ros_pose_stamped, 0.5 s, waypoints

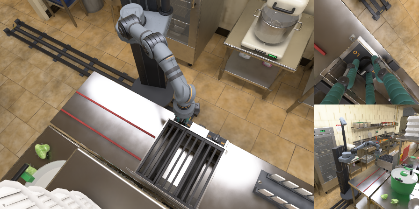R 552 401 1014, 0 0 -100, -95 32 0, 36. Base. Camera 975 455 2072, -41 -18 -89, -25 97 -8
pose: {position: {x: 0.5518, y: 0.4007, z: 1.0135}, orientation: {x: -0.585, y: 0.811, z: 0.002, w: 0.001}}
gripper: {position: 0.0360}
base: {forward: 0.0000, left: 0.0000, turn_left: 0.000}

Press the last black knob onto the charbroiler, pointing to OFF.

pose: {position: {x: 0.5524, y: 0.4015, z: 1.0135}, orientation: {x: -0.585, y: 0.811, z: 0.001, w: -0.003}}
gripper: {position: 0.0513}
base: {forward: -0.0001, left: -0.0001, turn_left: 0.000}
